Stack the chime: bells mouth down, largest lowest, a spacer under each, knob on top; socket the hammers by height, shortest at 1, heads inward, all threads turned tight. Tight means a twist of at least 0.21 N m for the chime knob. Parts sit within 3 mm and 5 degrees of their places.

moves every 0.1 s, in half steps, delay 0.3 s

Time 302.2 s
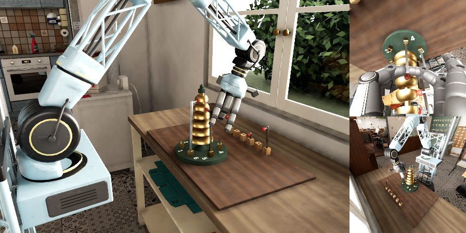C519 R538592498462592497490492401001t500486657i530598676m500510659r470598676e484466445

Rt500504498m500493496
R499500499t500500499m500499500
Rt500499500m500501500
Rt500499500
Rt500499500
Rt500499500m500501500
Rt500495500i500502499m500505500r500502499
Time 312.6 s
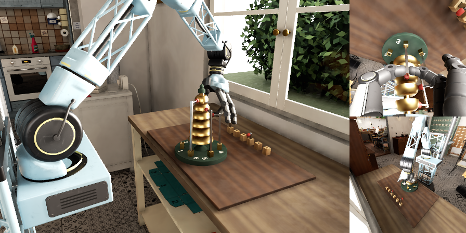C519 R532597515483592466580493441001t500485657i530595676m500510659r470595677e483473460

R500508500
hold
hold
hold
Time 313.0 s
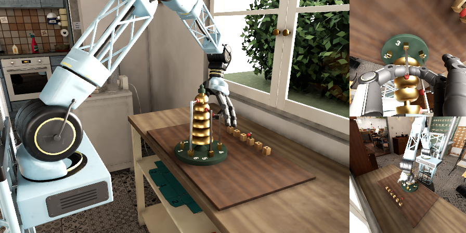C519 R531600514483592466580493441001t500485657i530595676m500510659r470595677e484474461

R500500500
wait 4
R499502499
hold
hold
hold
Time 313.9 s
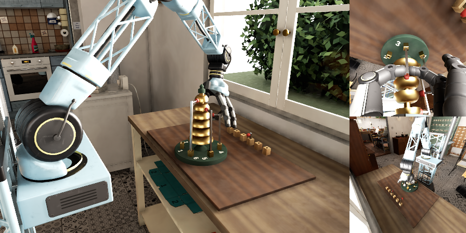C519 R531601514483593466580493441001t500485657i530595676m500510659r470595677e484474461

R500500500t500504498m500493496
Rt500500501m500499500
R500498500t500499500m500501500
hold
Rt500499499m500500499
Rt500499499m500500499
Rt500495500i500502499m500505500r500502499
Rt500490500i500515492m500511500r500516491
